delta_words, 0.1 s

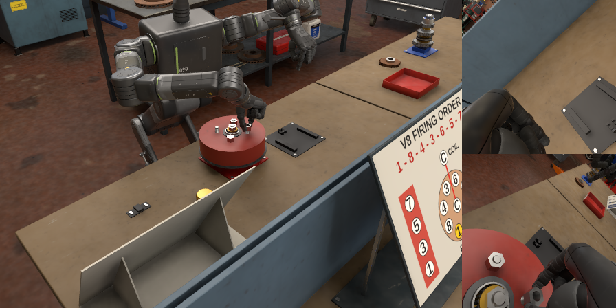R 37 681 1113, 1 100 0, 59 -1 81, 8, tips 16 30 124, 16 61 126, 7 45 63, -10 43 56, -22 42 51. L 227 592 1360, -1 100 -1, -57 0 82, 0, tips 21 -44 81, 18 -48 125, 6 -44 74, -10 -40 66, -22 -39 60. Base. Camera 1639, -1 58 81, 100 3 0

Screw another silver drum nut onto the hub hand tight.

R left 1 down 6 close 8t501512497i502488496m500500500r500500500l500500500 L right 0t501500500i500500500m500500500r500500501l500500500 B500500500
